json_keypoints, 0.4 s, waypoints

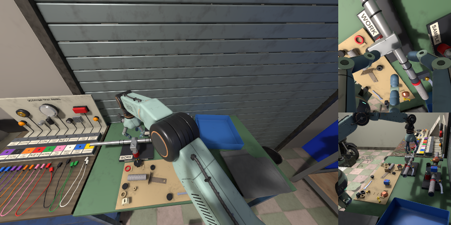R 515 399 192, 0 -1 -100, 56 -83 0, 55, tips 0 -38 146, 30 18 146, -30 17 146. Base. Camera 57 208 739, 77 -2 -64, -3 -100 0
{"arm": {"points": [515.7, 399.8, 312.2, 494.1, 430.3, 192.1, 536.4, 367.8, 192.3], "thumb": [0.0, -37.5, 146.2], "index": [30.0, 17.6, 145.8], "middle": [-30.2, 17.4, 146.0]}, "base": [0.0, 0.0, 0.000]}

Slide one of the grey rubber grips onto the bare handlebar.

{"arm": {"points": [509.4, 418.6, 310.3, 485.9, 451.9, 190.2, 531.7, 384.2, 190.3], "thumb": [0.0, -39.1, 146.6], "index": [33.7, 19.7, 146.5], "middle": [-34.0, 19.6, 146.7]}, "base": [-0.1, 0.0, 0.000]}
